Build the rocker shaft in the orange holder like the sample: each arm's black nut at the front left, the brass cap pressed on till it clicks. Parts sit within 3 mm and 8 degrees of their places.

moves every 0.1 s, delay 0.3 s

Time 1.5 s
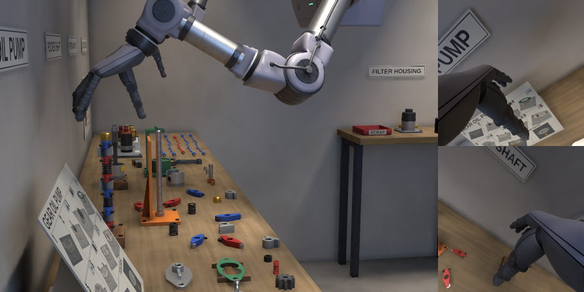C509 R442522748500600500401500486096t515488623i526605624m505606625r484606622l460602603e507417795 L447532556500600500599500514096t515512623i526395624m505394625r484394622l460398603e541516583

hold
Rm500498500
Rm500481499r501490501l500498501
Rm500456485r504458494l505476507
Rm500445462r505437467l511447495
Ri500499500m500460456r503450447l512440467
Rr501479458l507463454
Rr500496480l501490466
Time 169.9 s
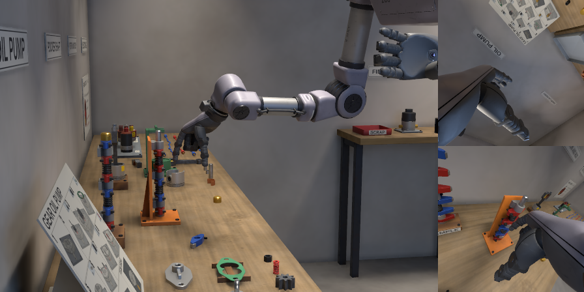C509 R481578672491599488421501562063t515493624i525599626m505543574r489540566l473537559e586535677 L579505499481488403598494482096t515512623i526395624m505394625r484394622l460398603e691510550

R501515481501471498500
R500516481501471498500
R499516480500471498500
R499516479500471499500
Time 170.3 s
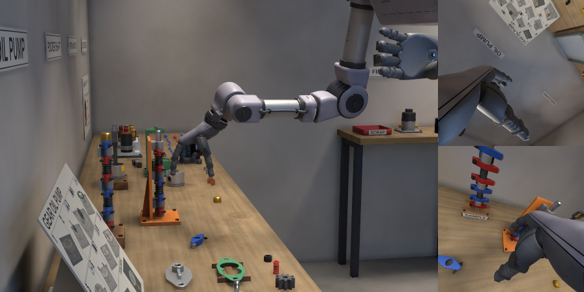C509 R482584664501599488403504524063t515493624i525599626m505543574r489540566l473537559e586535678 L579505499481488403598494482096t515512623i526395624m505394625r484394622l460398603e691510550

R499516480500472499500
R500518479500472499500
R500517479500471500500
R501518479499470501500
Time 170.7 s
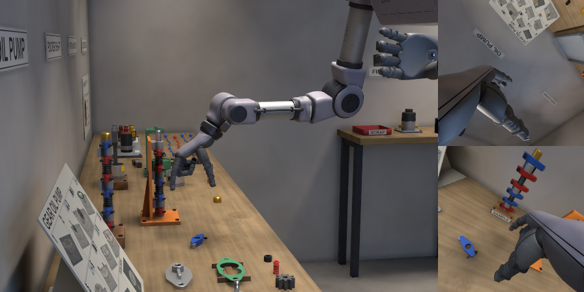C509 R482591656508599491402506482063t515493624i525599626m505543574r489540566l473537559e582535677 L579505499481488403598494482096t515512623i526395624m505394625r484394622l460398603e691510550

R501517480499471501500
R500517480499471501500
R501517479499471502500
R502517480499471502500
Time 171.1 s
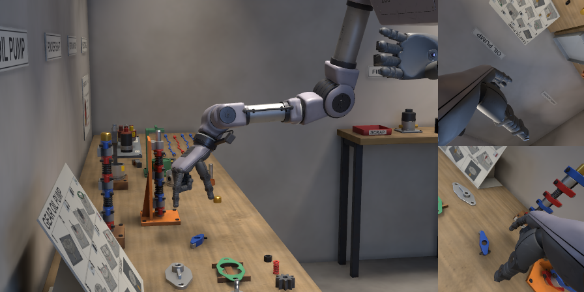C509 R483599647510599494417505444063t515493624i525599626m505543574r489540566l473537559e575534674 L579505499481488403598494482096t515512623i526395624m505394625r484394622l460398603e691510550

R503516481499472502500
R502513483498475502500
R502511487498480502500
R502507492499487501500
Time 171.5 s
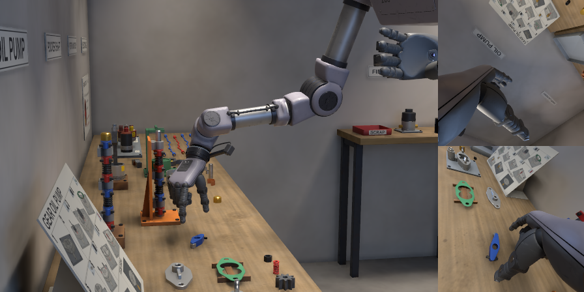C509 R483606638510599497447502415063t515493624i525599626m505543574r489540566l473537559e565532668 L579505499481488403598494482096t515512623i526395624m505394625r484394622l460398603e691510550

R501504495500492501500
R500502498
R500501500500499500500
hold
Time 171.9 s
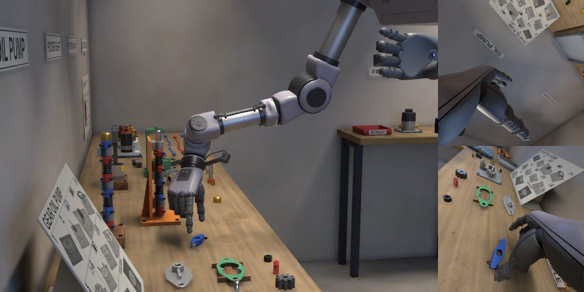C509 R484610634508600497467500406063t515493624i525599626m505543574r489540566l473537559e559530665 L579505499481488403598494482096t515512623i526395624m505394625r484394622l460398603e691510550

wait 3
R500500500
hold
hold
R500507500
R500515500
R500518500
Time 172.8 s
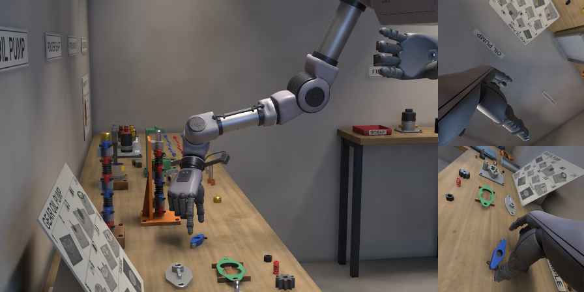C509 R484610634508600497468500405063t515493624i525599626m505543574r489540566l473537559e558530664 L579505499481488403598494482096t515512623i526395624m505394625r484394622l460398603e691510550

R500516499
R500514500
R499511500500500500500t501502500i500498500
R500507500t500505500i499494500
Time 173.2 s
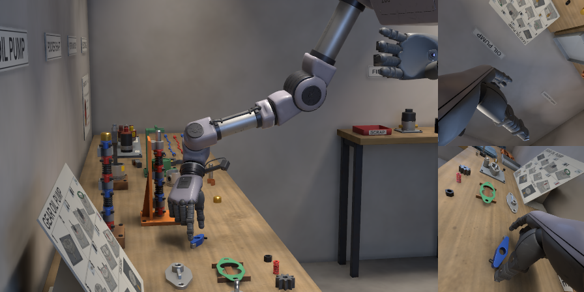C509 R484616634508600497468500405063t515493624i525599626m505543574r489540566l473537559e554528662 L579505499481488403598494482096t515512623i526395624m505394625r484394622l460398603e691510550

R500502500t500508500i499491500
Rt500510500i499490500
Rt500505500i500495500
hold
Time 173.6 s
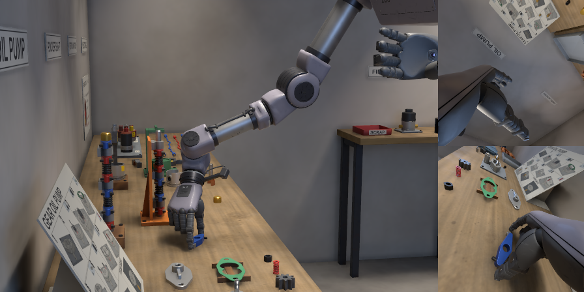C509 R484620634508600497468500405059t515496624i525596626m505543574r489540566l473537559e551526661 L579505499481488403598494482096t515512623i526395624m505394625r484394622l460398603e691510550

Rt500510501i499490501m500500498r500501498l500501499
Rt501517501i499483500m500500497r500500497l500500497
Rt501518501i498482500m500500497r500500497
Rt502519500i499481499m500500497r500500497l500500498
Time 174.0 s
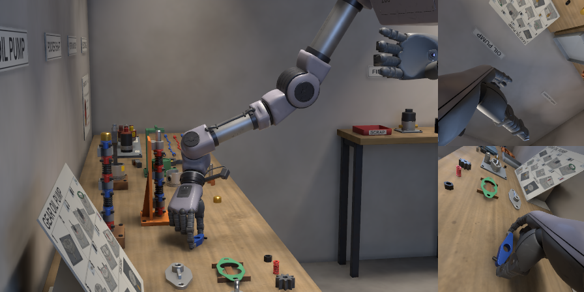C509 R484620634508600497468500405052t515500624i525591625m505543574r489540566l473537559e551527661 L579505499481488403598494482096t515512623i526395624m505394625r484394622l460398603e691510550

Rm500500497r500500497l500500498
Rt503518500m500500497r500500497l500500498
Rm500500497r500500497l500500498
R500498500
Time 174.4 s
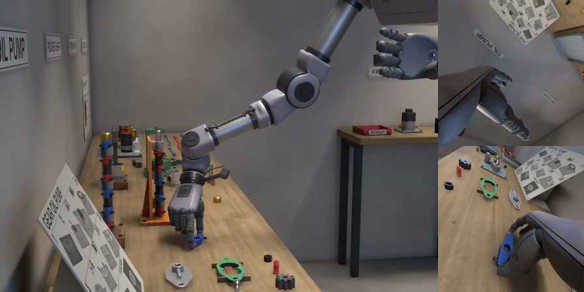C509 R484620634508600497468500405050t514502625i524590626m505543570r489540562l473538556e551527661 L579505499481488403598494482096t515512623i526395624m505394625r484394622l460398603e691510550

R500489500m500500497r500501497l500501498
R499479500
R499467502500501500500
R497460505500504499500m500501498r500501499l500501499
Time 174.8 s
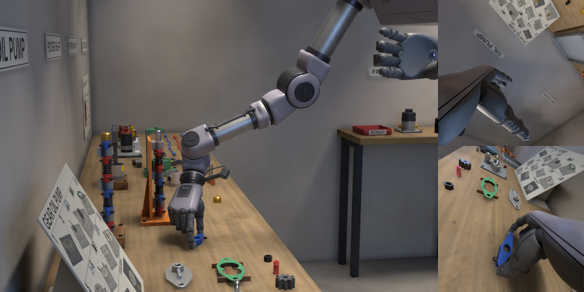C509 R484619634508600497468500405050t514501625i524589626m505544567r489540558l473538554e553527662 L579505499481488403598494482096t515512623i526395624m505394625r484394622l460398603e691510550

R495464510502512496500
R492472514503521493500
R492475517503526492500r500501500l500501499
R492477520504526493500
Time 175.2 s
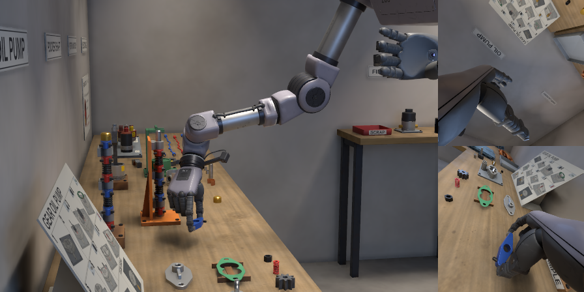C509 R483607635508600497465500406050t514501625i524589626m505544564r488541556l473539552e560530666 L579505499481488403598494482096t515512623i526395624m505394625r484394622l460398603e691510550

R492477521504527494500
R492476520504528494500
R494476520505527495500
R495476520505527495500
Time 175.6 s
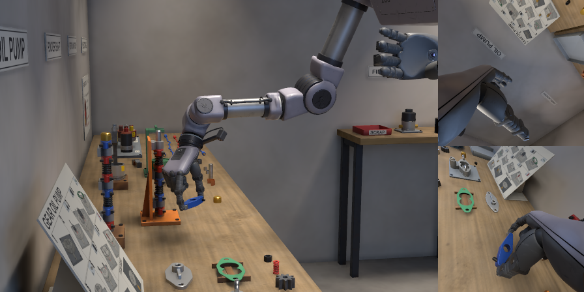C509 R480594643519598498433511426051t514501625i524589626m505545563r488543556l472540551e565531673 L579505499481488403598494482096t515512623i526395624m505394625r484394622l460398603e691510550

R496476520505527496500
R497475521505527497500
R498475521505528498500
R499476521505528498500
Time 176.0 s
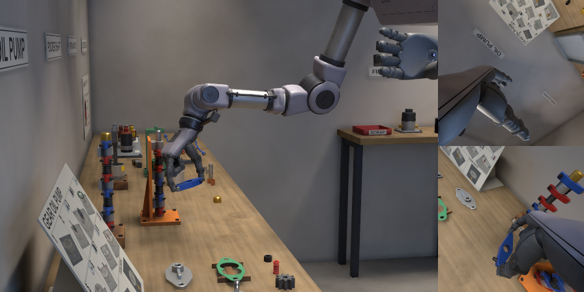C509 R478584652524597495411520459051t514501625i524589626m505545563r488543556l472540551e567532676 L579505499481488403598494482096t515512623i526395624m505394625r484394622l460398603e691510550

R499477519506527499500
R500477519506527500500
R501477519505527501500
R501478521505527502500
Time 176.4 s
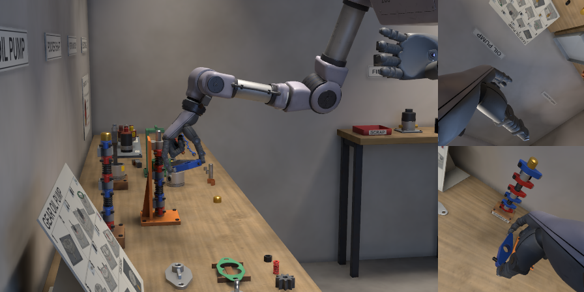C509 R477573661525597492403525499051t514501625i524589626m505545563r488543556l472540551e569531678 L579505499481488403598494482096t515512623i526395624m505394625r484394622l460398603e691510550

R500479521505527502500
R499480521505528503500
R497481522505527504500
R495483522505527504500t503519500
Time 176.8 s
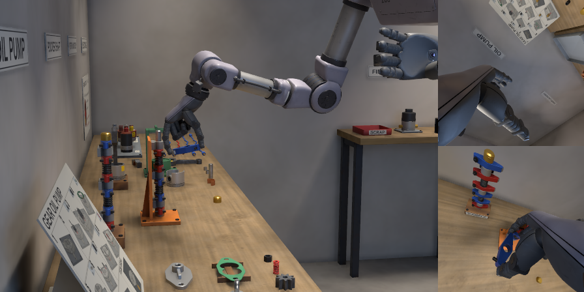C509 R477564669519598491410521539051t514501625i524589626m505545563r488543556l472540551e568531679 L579505499481488403598494482096t515512623i526395624m505394625r484394622l460398603e691510550

R493485524505527505500
R489486524505527506500
R486488524504526506500
R483490523503525507500
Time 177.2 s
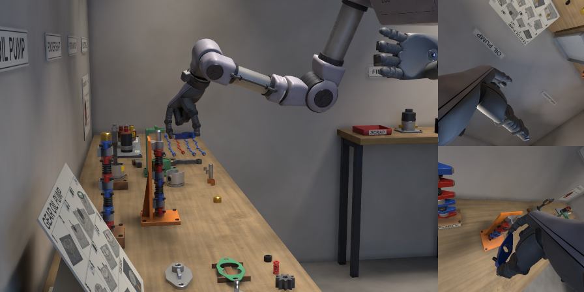C509 R476556678510599492432513572051t515501625i524589626m505545563r488543556l472540551e564530679 L579505499481488403598494482096t515512623i526395624m505394625r484394622l460398603e691510550

R483492521503523507500
R485494517503518505500
R489496511502512504500
R493498507501507503500
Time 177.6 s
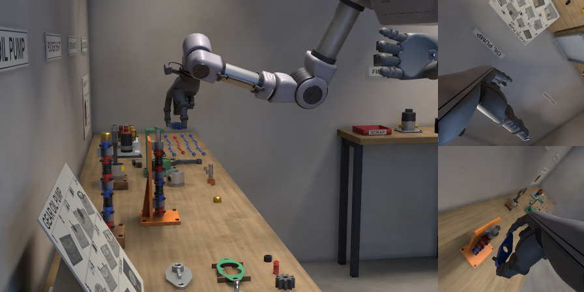C509 R470552688499600495459504591051t515501625i524589626m505545563r488543556l472540551e559528678 L579505499481488403598494481096t515512623i526395624m505394625r484394622l460398603e691510550

R498499503500503501500
R499500501500501500500
hold
hold
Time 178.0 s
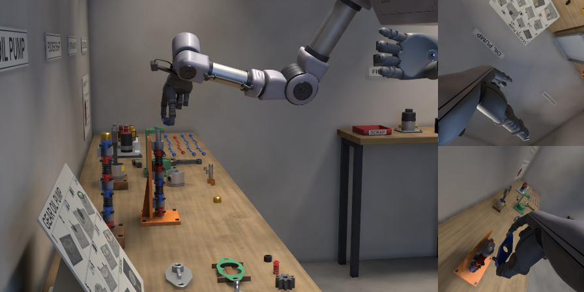C509 R465550693492600498479500598051t515501625i524589626m505545563r488543556l472540551e553525677 L579505499481488403598494482096t515512623i526395624m505394625r484394622l460398603e691510550

hold
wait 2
R492502499
R484505498
R483505497
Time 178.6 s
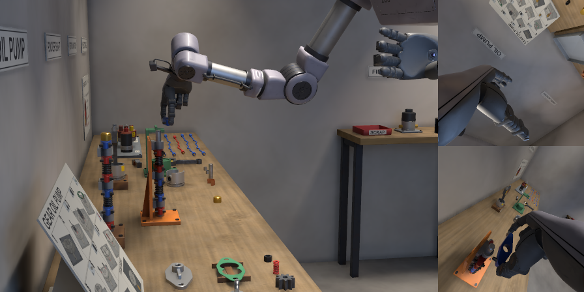C509 R465550693492600498479500598051t515501625i524589626m505545563r488543556l472540551e553525677 L579505499481488403598494482096t515512623i526395624m505394625r484394622l460398603e691510550

R488505498
R495508499
R498511500
R500515500
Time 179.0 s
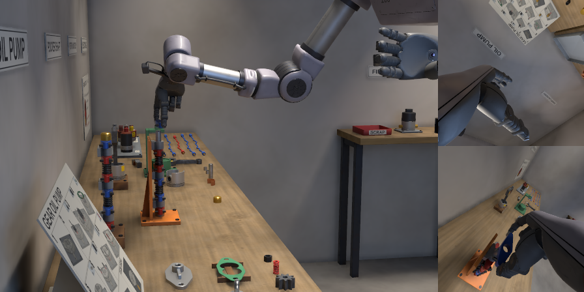C509 R459552692492600498479500598051t515501625i524589626m505545563r488543556l472540551e549523674 L579505499481488403598494482096t515512623i526395624m505394625r484394622l460398603e691510550

R500517500
R501516500
R500514500t502514501i499486500
R500508500t501505500i500495500
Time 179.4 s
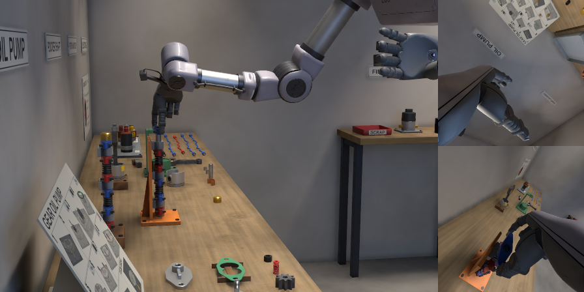C509 R458558692492600498479500598051t515501625i524589626m505545563r488543556l472540551e549524673 L579505499481488403598494482096t515512623i526395624m505394625r484394622l460398603e691510550

Rt500499500i500501500
R500500500
Rt500499500i500501500
hold
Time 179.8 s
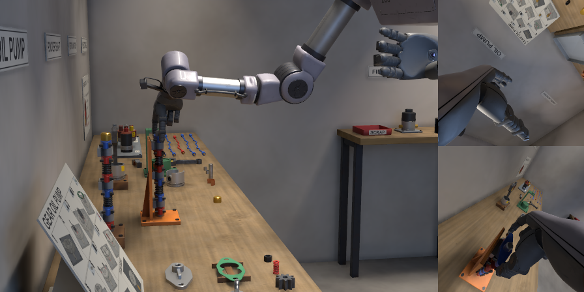C509 R458562692492600498479500598052t515500624i524590626m505545563r488543556l472540551e549524672 L579505499481488403598494482096t515512623i526395624m505394625r484394622l460398603e691510550

Rt500498500i500503500
Rt500494500i501507500m500499503r500499503l500499502
Rm500500506r500498506l501498505
Rt500498500i500503500m500500506r500497507l501498506
Rm500500506r500499505l500499505
Rm500499505r500500504l500500504
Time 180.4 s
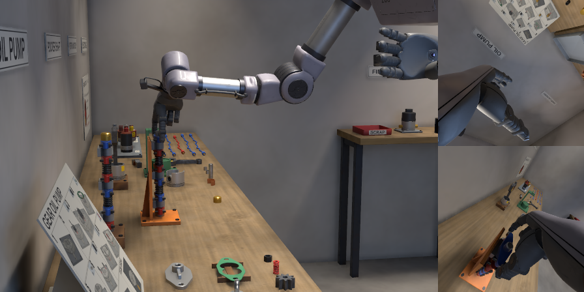C509 R458562692492600498479500598058t515496624i525595626m505544564r488542557l472540551e549524672 L579505499481488403598494482096t515512623i526395624m505394625r484394622l460398603e691510550

Rl500500502
Rm500500502r500500502
hold
R502499500m500500501
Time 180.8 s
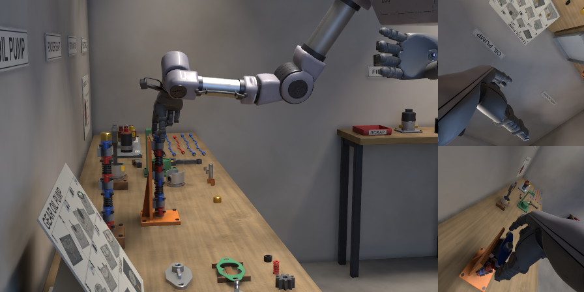C509 R458562692492600498479500598061t515494624i525598626m505543572r489540565l473538559e549524672 L579505499481488403598494482096t515512623i526395624m505394625r484394622l460398603e691510550

R509495501
R517492503500501500500
R524493507
R529498512501502500500t500502500i500498500
R528513521501505501500t500505500i499494500
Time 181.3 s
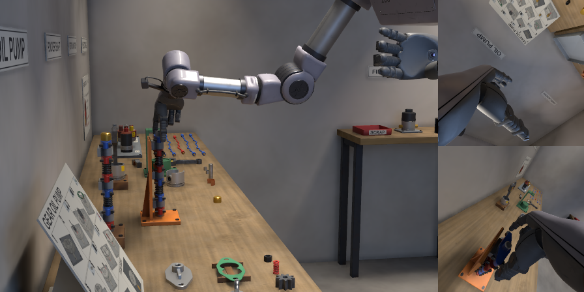C509 R460561693492600498479500598061t515494624i525598626m505543574r489540566l473538559e551525673 L579505499481488403598494482096t515512623i526395624m505394625r484394622l460398603e691510550

R524529528501508501500t500508500i499492500
R522537533501509501500t500510500i499490500
R522540535500509501500t500511500i499490500
R523541536500509502500t500511500i499489500
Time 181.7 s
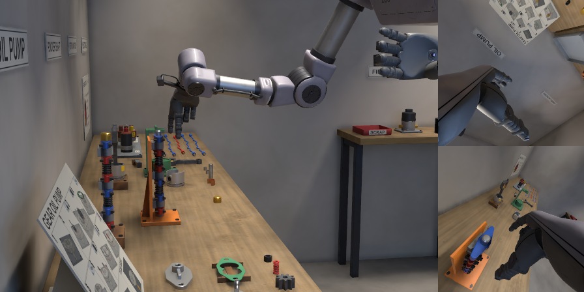C509 R471562698491600500483499599057t515497624i525595626m505543574r489540566l473538559e560528681 L579505499481488403598494482096t515512623i526395624m505394625r484394622l460398603e691510550

R524541536500510502500t500511500i499490500
R525541536500510502500t500509500i499495500
R524539536500509502500t500501500i499495500
R525539536500509503500t500501500
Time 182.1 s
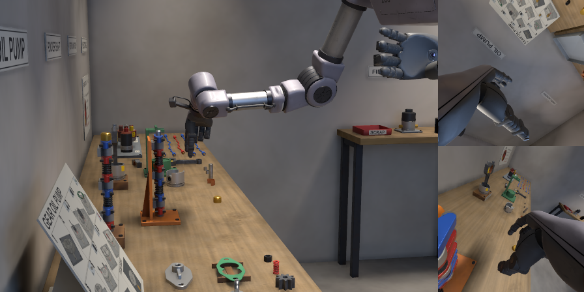C509 R480578712489599502496498600038t515510625i524582626m505543574r489540566l473538559e569528690 L579505499481488403598494482096t515512623i526395624m505394625r484394622l460398603e691510550

R526539536500509503500t500502500
R524533531499508503500t500502500i500497500
R521529526499507502500t500508499i499491499m500500498r500500498l500500499
R515520519500505502500t500501500i500499500m500501500r500499500l500500501
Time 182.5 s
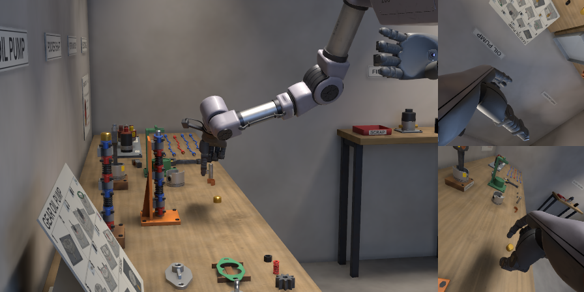C509 R490596728486599503510498599028t515516625i523575626m505543574r489540566l473538559e574527695 L579505499481488403598494481096t515512623i526395624m505394625r484394622l460398603e691510550

R509513512500503501500i500503500m500500501r500500501l500500501
R504506506m500500501r500500501
hold
hold
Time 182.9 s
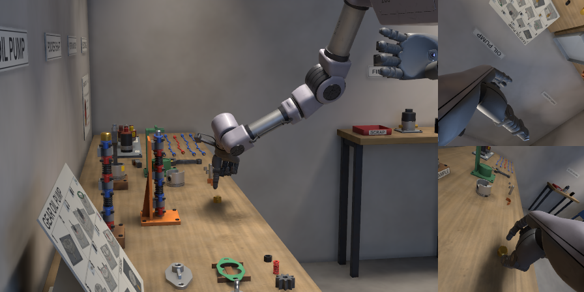C509 R499608740483598504521500598021t515521624i523570625m505544573r489540565l473538559e575526697 L579505499481488403598494482096t515512623i526395624m505394625r484394622l460398603e691510550

hold
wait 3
R500508500
R500515500
R500518499
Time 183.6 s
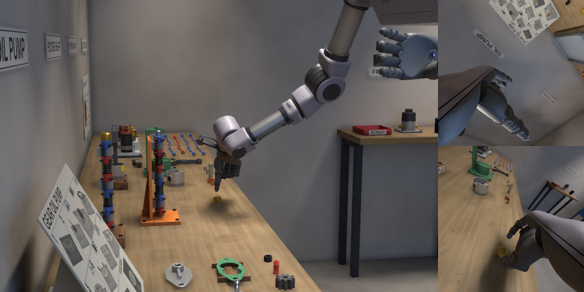C509 R500609741483598504521500598025t515519625i523574626m505543574r489540566l473538560e575526697 L579505499481488403598494482096t515512623i526395624m505394625r484394622l460398603e691510550

R500518500
R500515501
R500512500t500503500i500498500
R500507500t500507500i499495500
